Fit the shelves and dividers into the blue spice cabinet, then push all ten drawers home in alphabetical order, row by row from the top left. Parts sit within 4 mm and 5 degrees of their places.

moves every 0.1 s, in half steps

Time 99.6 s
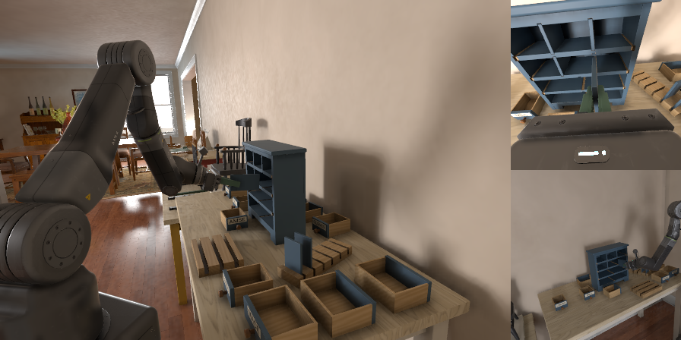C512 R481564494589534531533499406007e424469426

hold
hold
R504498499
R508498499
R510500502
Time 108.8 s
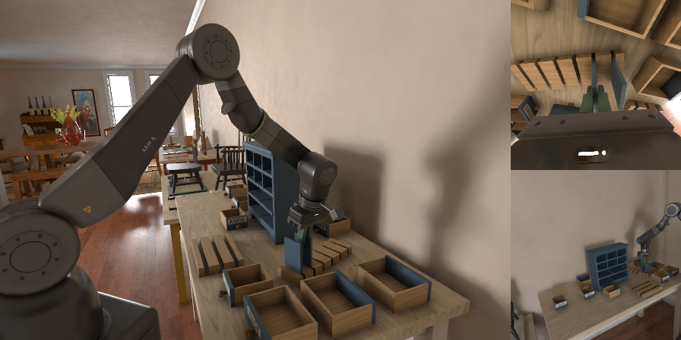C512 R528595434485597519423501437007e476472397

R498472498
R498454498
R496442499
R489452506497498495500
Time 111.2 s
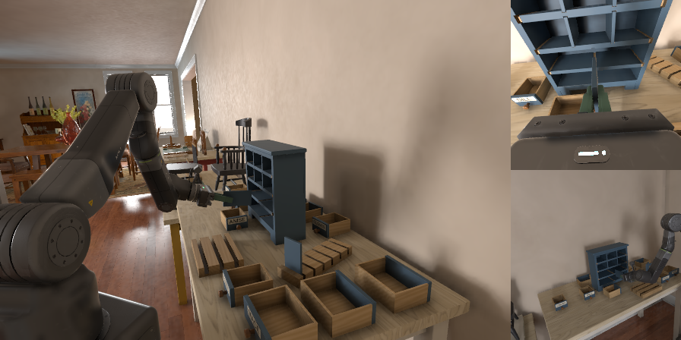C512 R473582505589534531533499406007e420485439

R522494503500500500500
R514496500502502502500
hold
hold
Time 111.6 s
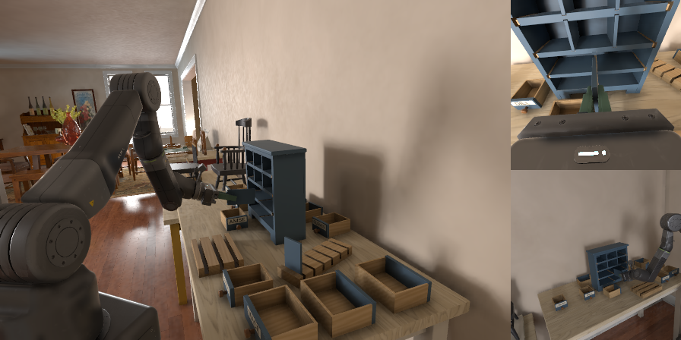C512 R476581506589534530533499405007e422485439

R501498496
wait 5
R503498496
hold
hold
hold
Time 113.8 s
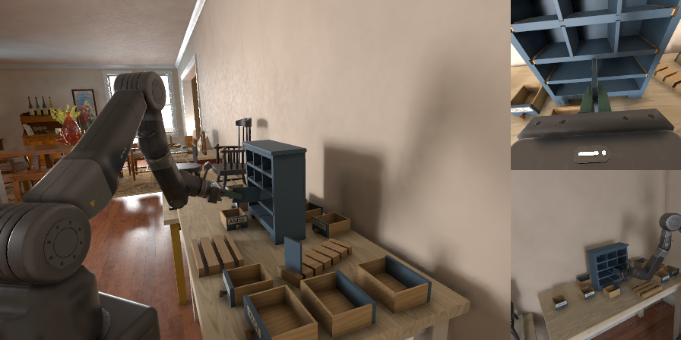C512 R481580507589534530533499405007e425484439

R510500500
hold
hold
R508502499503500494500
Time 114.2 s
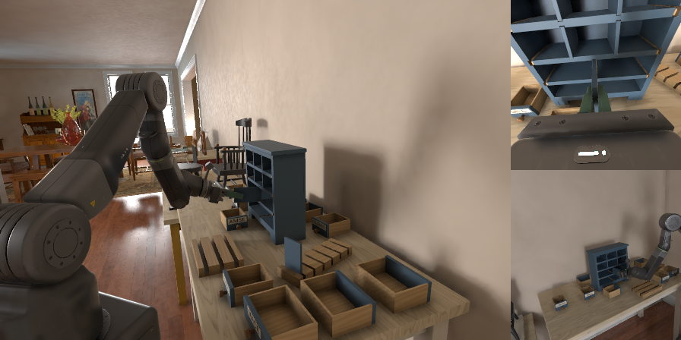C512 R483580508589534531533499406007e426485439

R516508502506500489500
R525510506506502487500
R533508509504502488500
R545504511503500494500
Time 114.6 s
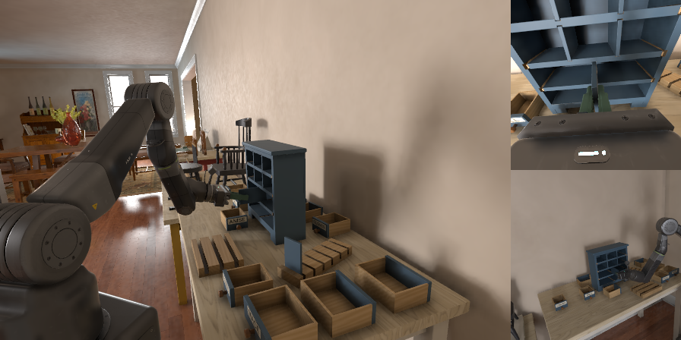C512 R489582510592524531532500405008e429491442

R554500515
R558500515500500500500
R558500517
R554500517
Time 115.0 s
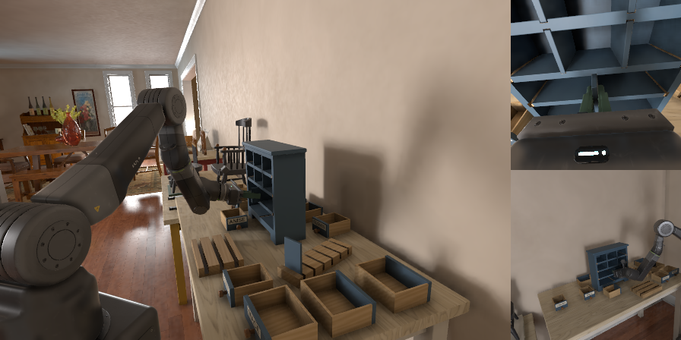C512 R501582514592524531532500405007e437494442

R550500514
R537500508
R524500504
hold
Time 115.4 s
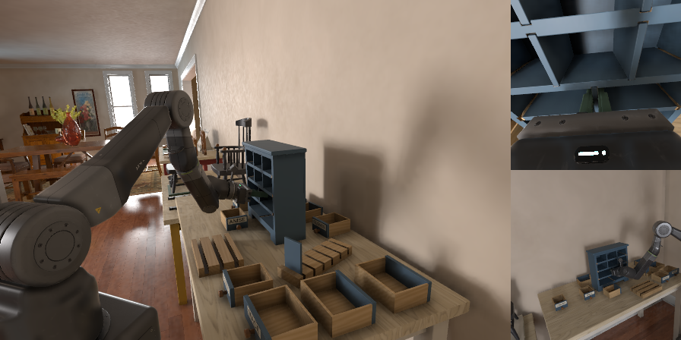C512 R507582516592524531532500405008e441496442

R506500499
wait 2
R504500499500500500517
R500498498
R491500495
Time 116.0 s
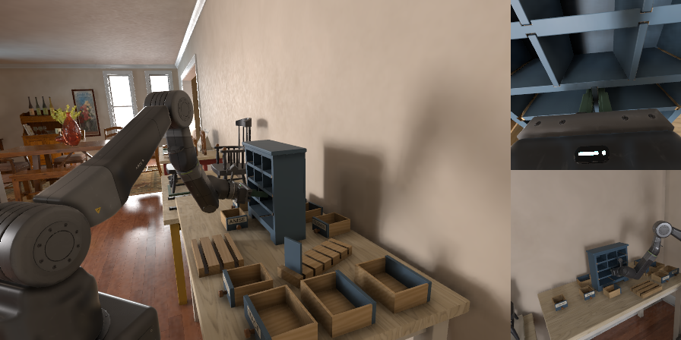C512 R507582516592525531532500405019e441496442

R476498488
R454496483
R443496479
R448498472502502502500
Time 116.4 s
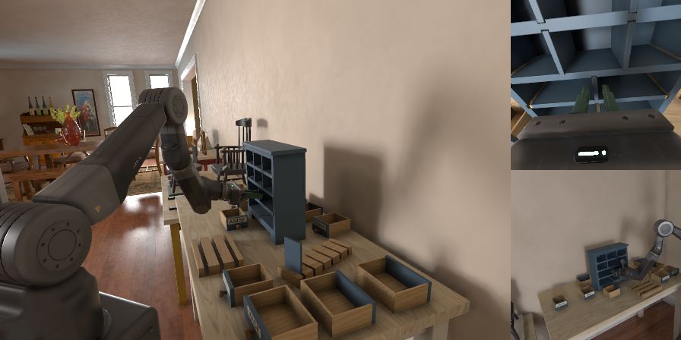C512 R499582513592524531532500405025e437494442

R467498463503508509500
R489498442507520519500
R507498418510530530500
R520496396510540538500
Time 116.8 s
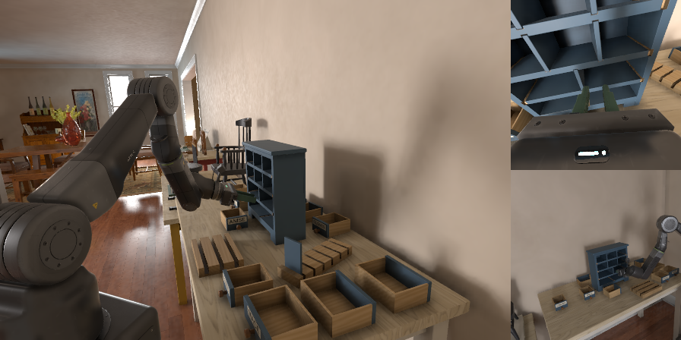C512 R495581501591535521520508402025e433486438

R531494379511548544500
R536494370513552547500
R539492366515554547500
R541490369513552547500
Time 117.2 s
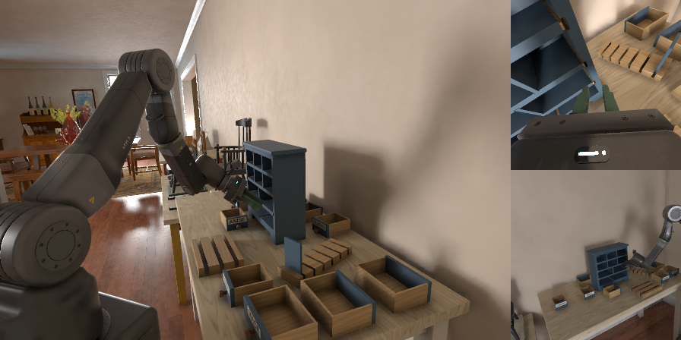C512 R502580475578563495480517404025e436472426

R544488371513550547500
R546488374513548545500
R547486378512544542500
R546484384512540540500
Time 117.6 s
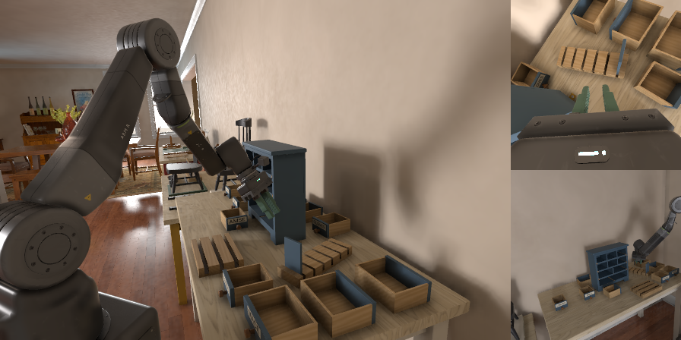C512 R510578452552583481447514416025e444462411

R545486392514536539500
R539492405513530534500
R530500424510522528500
R520514450507514519500
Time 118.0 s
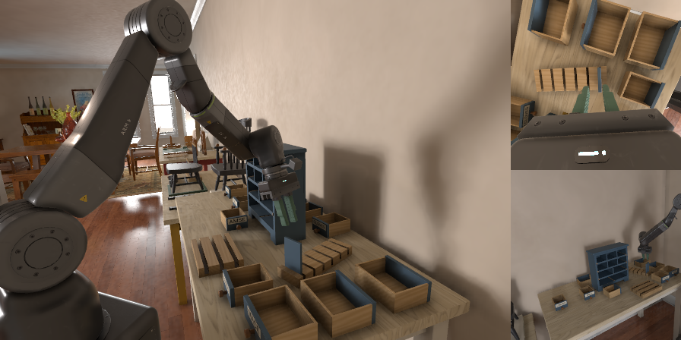C512 R520576430523595480426504433025e454458399

R511526471504510511500
R504528486
R501520496
R498510500
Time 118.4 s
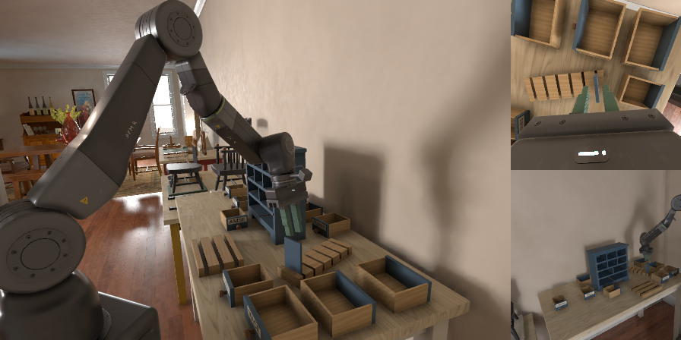C512 R522582425515597482422500437025e458460400

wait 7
R498498500
hold
hold
hold
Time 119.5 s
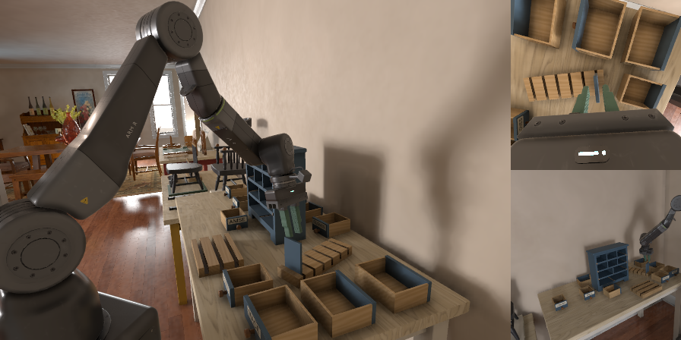C512 R522582425515597481422500437025e458461400

R498506498500498500500
R498514498
R498526498500498500500
R498536498500498500500
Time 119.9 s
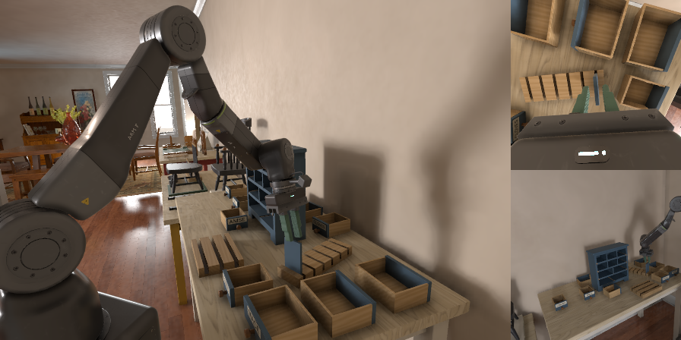C512 R522586425516597482423500436025e459462401

R498542498
R498542498
R498530498
R498518498
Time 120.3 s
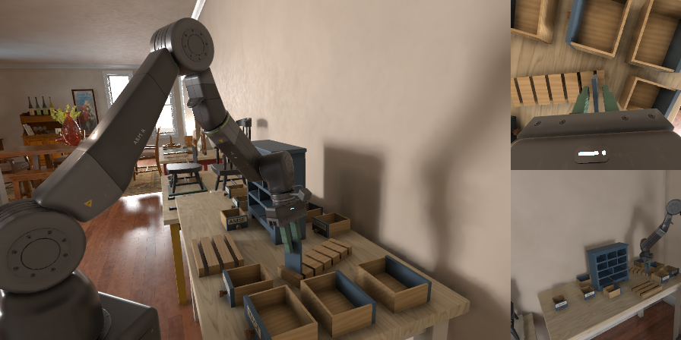C512 R521594425516597481423500436025e462466405

hold
hold
R498498498500500500476
hold
R500500500
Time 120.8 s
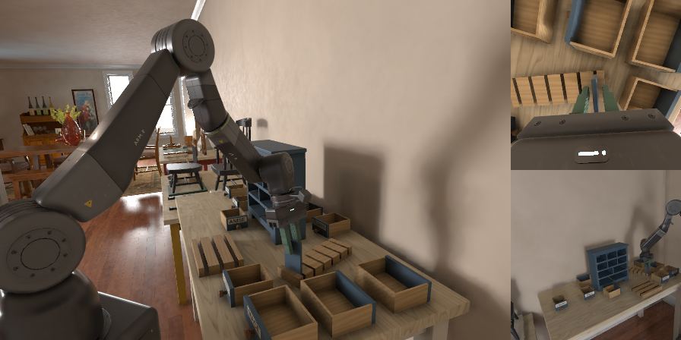C512 R521595425516597481423500436017e463467405

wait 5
R498500498
hold
hold
hold
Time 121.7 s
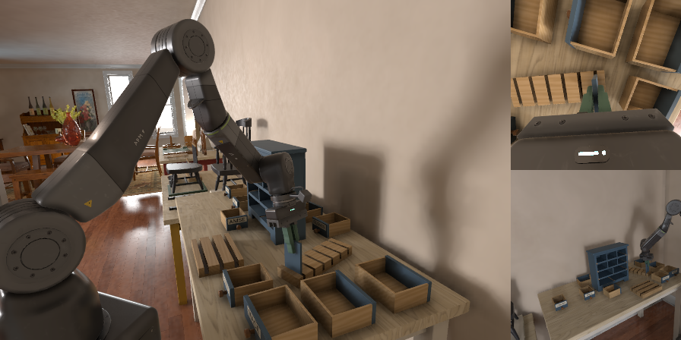C512 R522595425516597482423500436007e463467405

R498488498
R498474498
R498452498
R498440500
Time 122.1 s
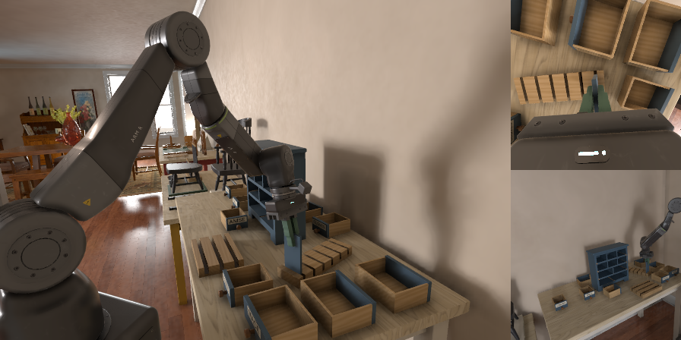C512 R521588425516597481423500436007e461464403

R497450506496488499500
R496470516492472497500
R492486525486456496500
R487492532484446496500
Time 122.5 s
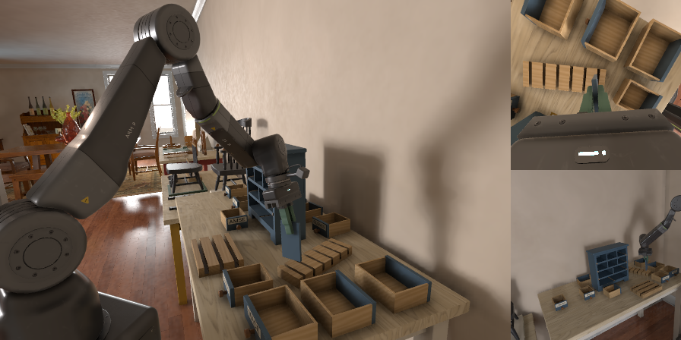C512 R520582429522595479441496420007e456461402

R484498538482438497500
R481500542480434497500
R479502545476434496500
R476502547476436496500
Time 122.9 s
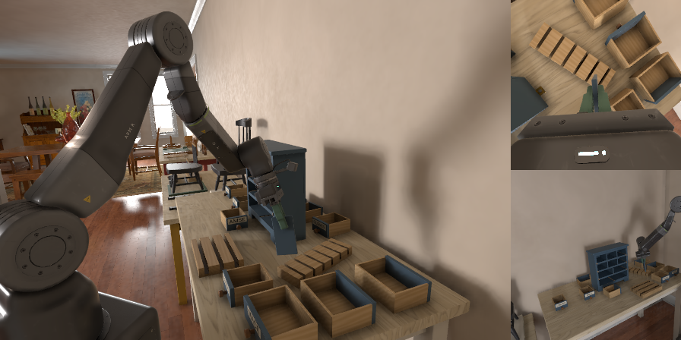C512 R516582439535591478484482403007e451462407

R474504549476436498500
R472508548474436498500
R470510548472436498500
R468508548470438497500
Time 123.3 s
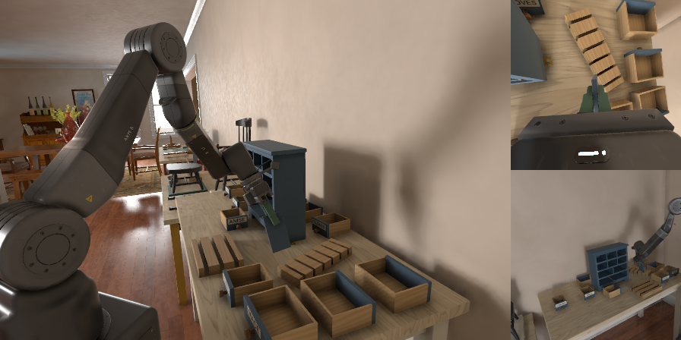C512 R510584449547586479529463412007e446465414

R466508547470438497500
R466512549468438497500
R464512549468440497500
R462512549466440497500
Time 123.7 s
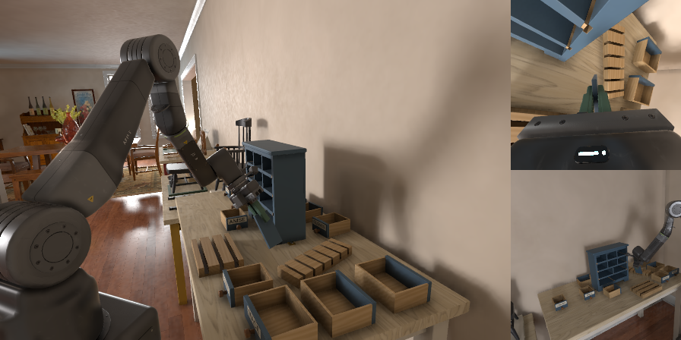C512 R503587460558580483562444445007e440468421

R460512546464440494500
R461514544462442494500
R463514545463444492500
R463514545463444492500
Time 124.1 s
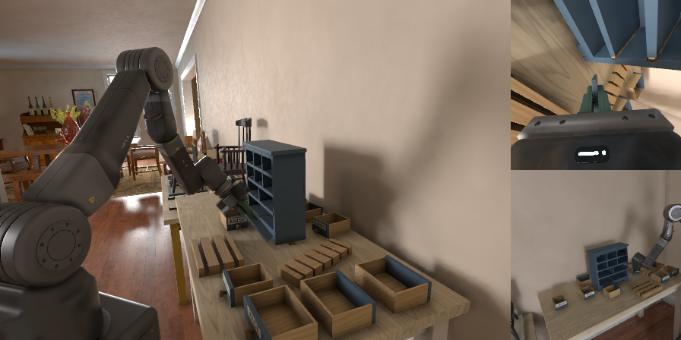C512 R494590471568573489572431493007e434473428

R461514544461444490500
R461514542459446488500
R463514543458446485500
R465514543458448485500
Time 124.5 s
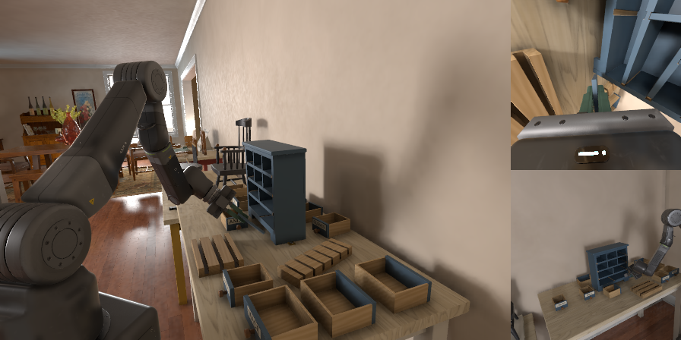C512 R486593480577563497558431542007e428479434

R467512541458448483500
R468512539456450481500
R470512540457452479500
R471512540455452479500
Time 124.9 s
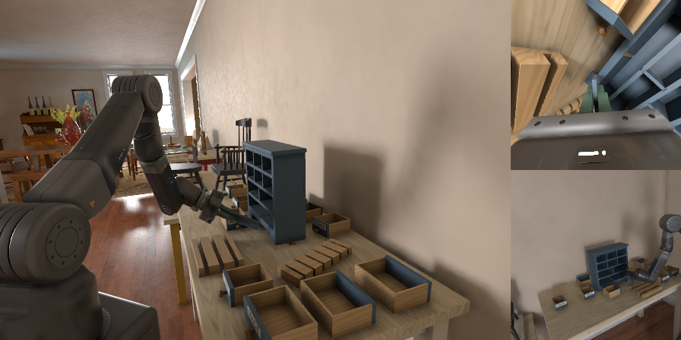C512 R479596490585552508526445579007e423486440

R474510538455452479500
R476508537455454477500
R478506537455456475500
R482504538458460473500
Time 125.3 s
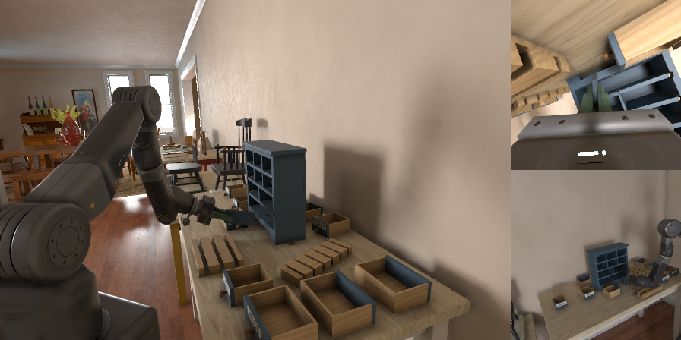C512 R473598498589541521489474596007e420492444

R489504533461466476500
R496502528469472479500
R508500524478478484500
R519496519485486490500
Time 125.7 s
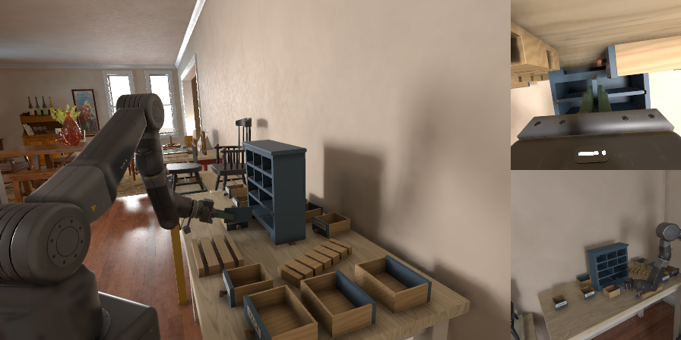C512 R473598504589534530468498595007e421497446

R524494512
R520494503500500500500
R512494500
hold
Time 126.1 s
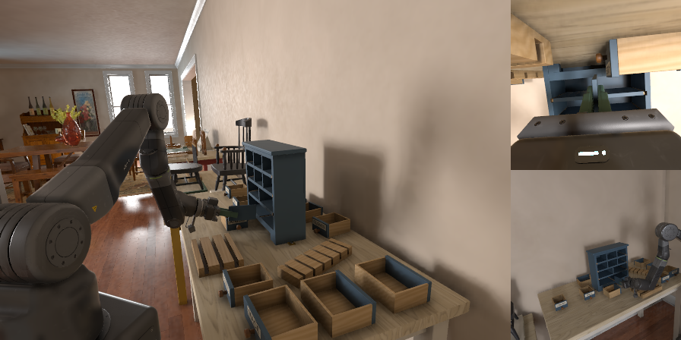C512 R477597506589534531467500595007e423497446

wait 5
R503500496
hold
hold
R501498496
hold
hold
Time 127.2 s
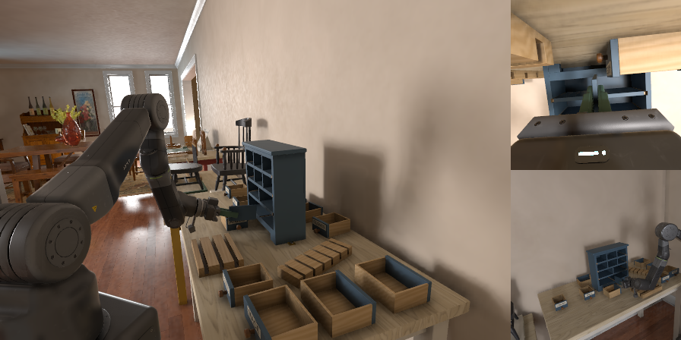C512 R477598506589534531468499595007e424497446

R506498499
R510496502
R512496502
R510496502
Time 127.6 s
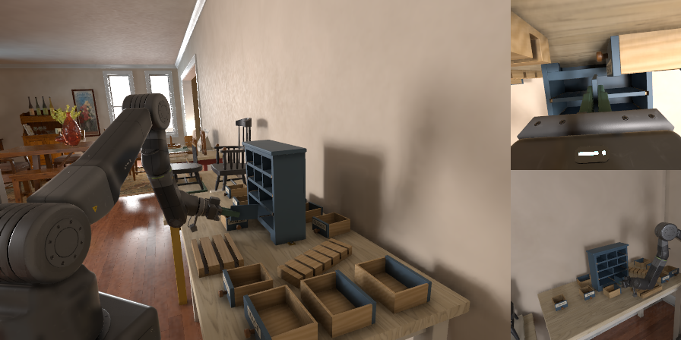C512 R478597506589534531468500595007e425497446

R510494502
R512494500
R512494500
R512494500
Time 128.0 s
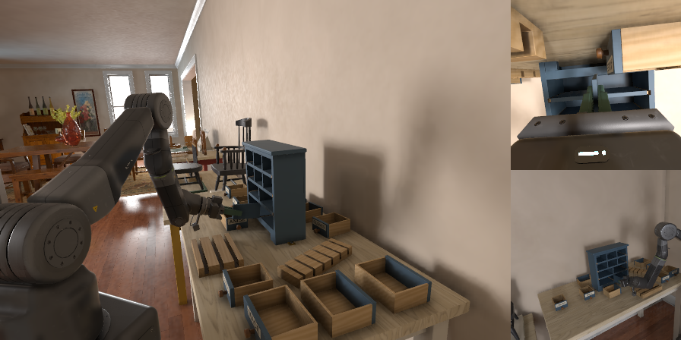C512 R481596507589534531468500595007e426497446

R512496502
R512498502
hold
hold
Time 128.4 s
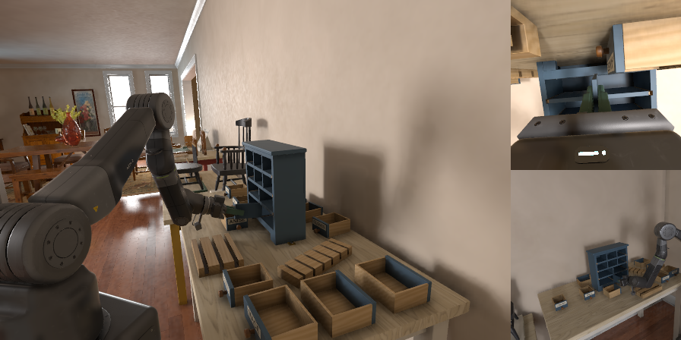C512 R482596508589534531467499595007e428497445

hold
R506502499503500494500
R514506502505500491500
R525508506506500489500
R533506509504498488500
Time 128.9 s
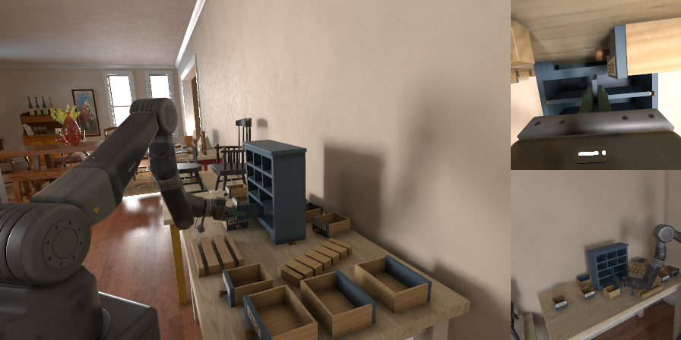C512 R485598509591528532467499595007e430501447

R545502511
R554500515
R558498517
R558498517
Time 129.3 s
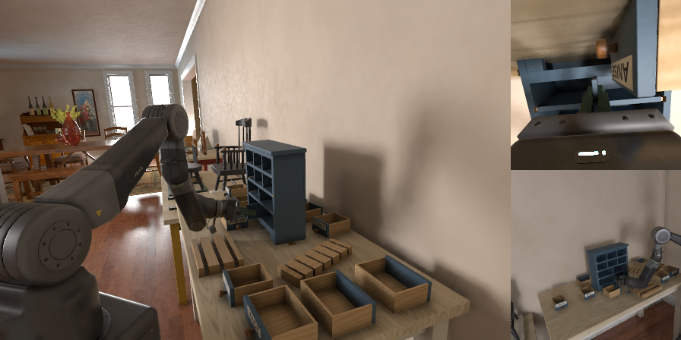C512 R496598512591525532467499594007e437505447

R554498517
R548498514
R535498510
R521498505
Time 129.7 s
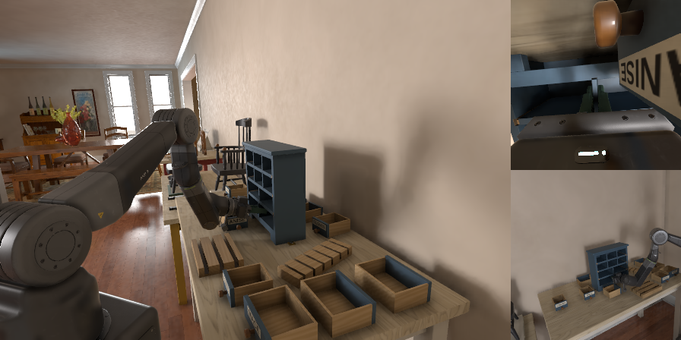C512 R506598516591525533467499594007e443508446

R510498502
R504498499
hold
hold
R500498498
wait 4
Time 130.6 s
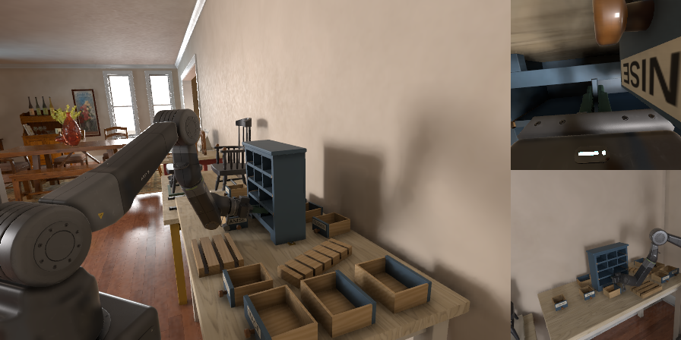C512 R507598516591525533466499594007e444508446

hold
hold
hold
R500498498500500500517
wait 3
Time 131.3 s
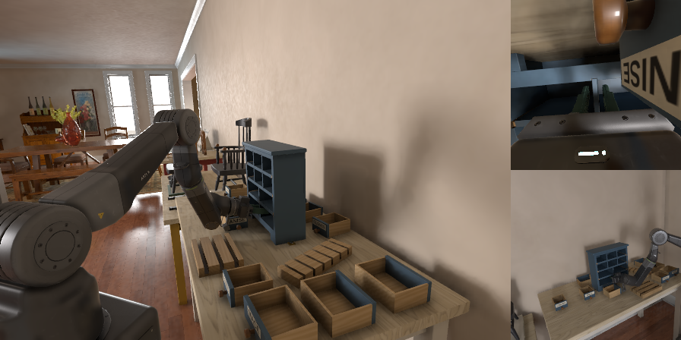C512 R507598516591525533467499594024e444508446

R498500498
R489498494
R473498490
R452498482
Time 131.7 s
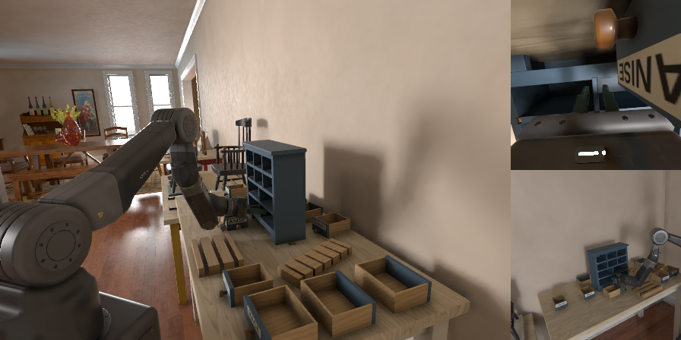C512 R503598515591525533466499594024e442507446

R441498477502502502540
R447496474502506512540
R462492474504512525540
R471490475508520542540
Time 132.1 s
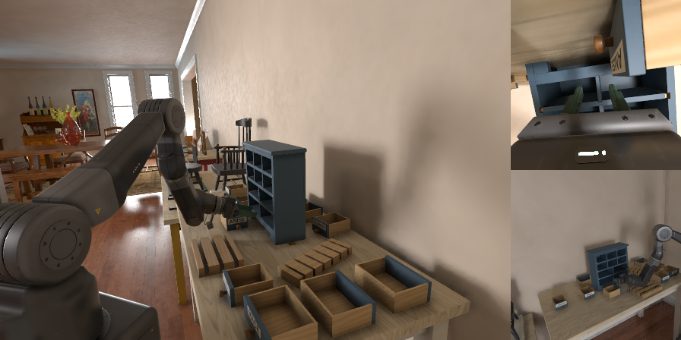C512 R492597510589536528473493596060e435501446

R475492478512526554540
R476494482515528561539
R476498484519530562500
R474500488523532562500
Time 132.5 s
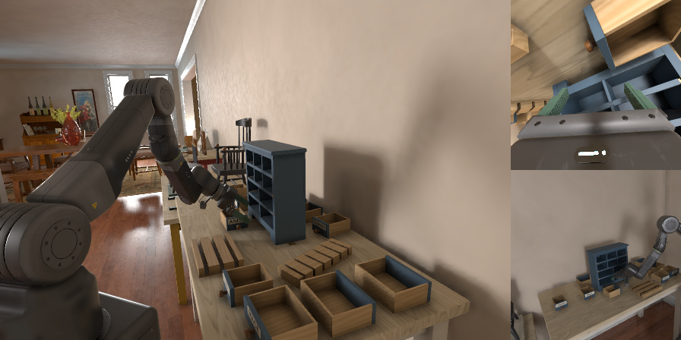C512 R487597506570569518501475597106e430488440

R473500492527532561500
R476496496529534559500
R478494499529536559500
R480494501530536557500
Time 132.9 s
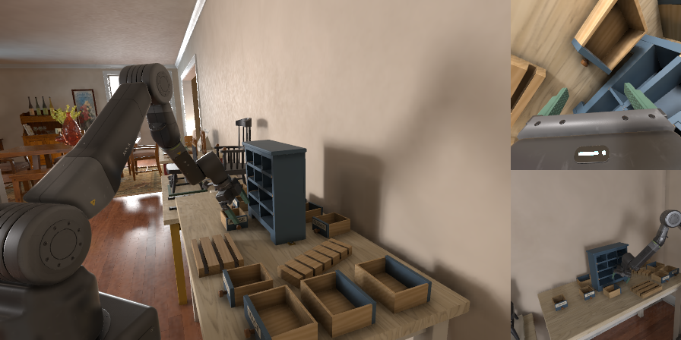C512 R482596506539589521538463585106e431480435

R482492501530538555500
R483490503528538557500
R485488508528538557500
R485490508528540557500
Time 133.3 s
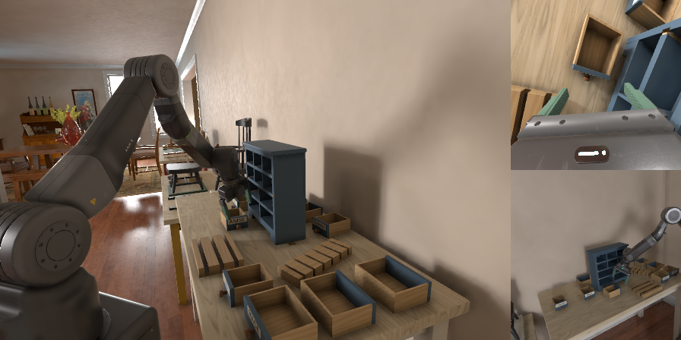C512 R479594508509594534573470562106e436477430

R487490508526538557500
R491492509522536554500
R495496509519532549500
R496508510516524541500
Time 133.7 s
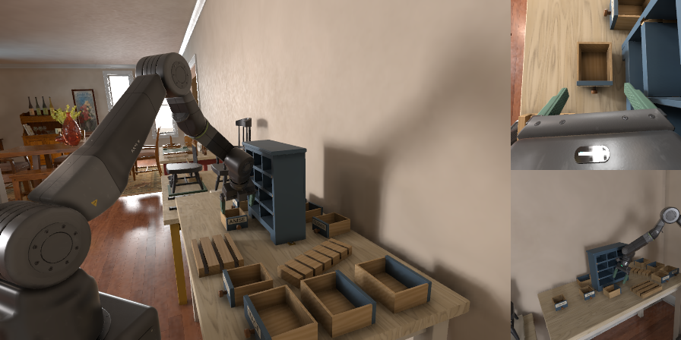C512 R477593510488587547591491540106e445477427

R498516512512516528500
R497522508
R495520503
hold
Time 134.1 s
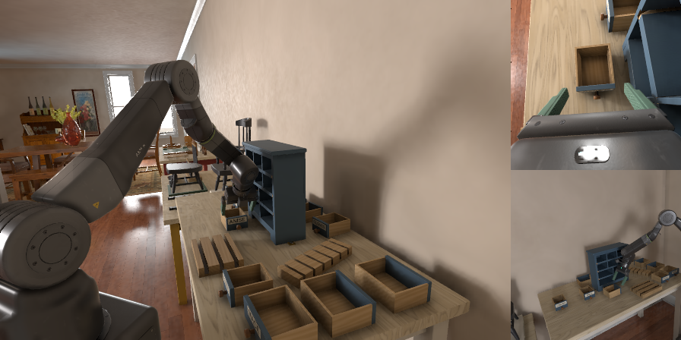C512 R477597512481583553594501533106e449481428

hold
R500498498
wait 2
R498506500
R497514504
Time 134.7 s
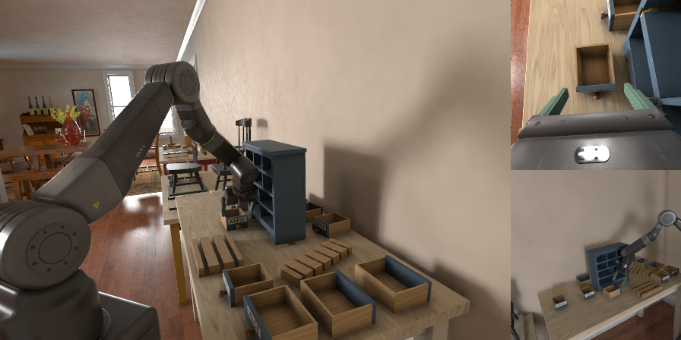C512 R476599512481583553594501533106e449481429

R495528509500498498500
R494540513
R494546513
R496542512
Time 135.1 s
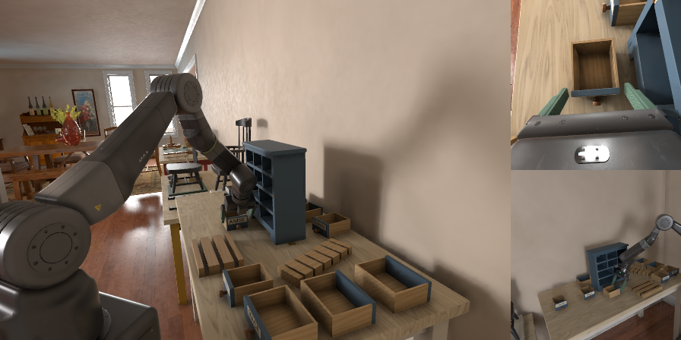C512 R475607515481583553594500534106e450487433

R497532506
R497518504
R500506502
hold
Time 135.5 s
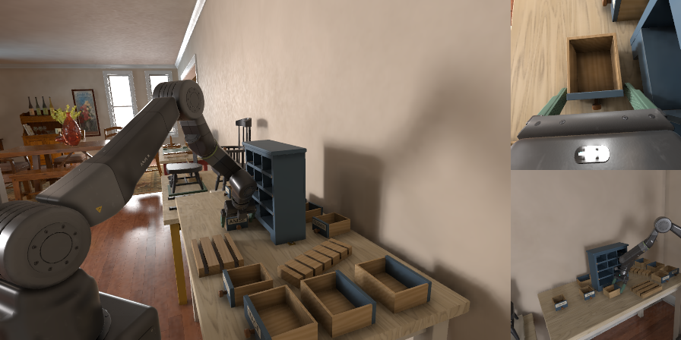C512 R475611517481583553594500534106e450491435

hold
R498498498500500500460
R498500498500500500460
R500500498500500500460
R500498498500500500460
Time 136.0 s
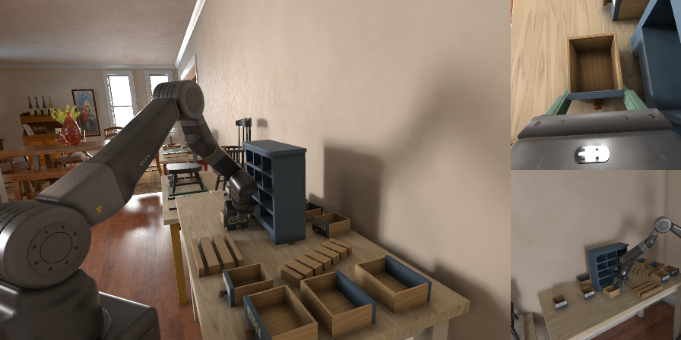C512 R475611517481583553594500534088e450491435

R500498498500500500490
R500498498500500500490
R500498498500500500490
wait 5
R500486498
R498472498500502500500
